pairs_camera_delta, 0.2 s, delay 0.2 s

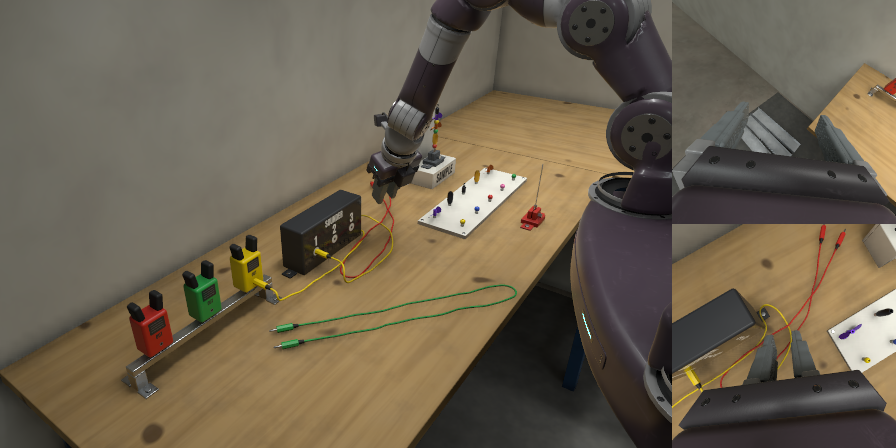R 103 -65 1149, -13 56 82, 85 -36 38, 23. L 37 261 330, -83 48 28, 1 -49 87, 94. Base. Camera 622, -2 -87 -49

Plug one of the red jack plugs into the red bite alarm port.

R: position x=+29 y=-42 z=+89 rotation rx=+3.5 ry=+9.0 rz=+8.8 | L: position x=+0 y=+0 z=+0 rotation rx=+0.0 ry=-0.1 rz=+0.0 | base forward=+0 left=+0 turn_left=+0.0
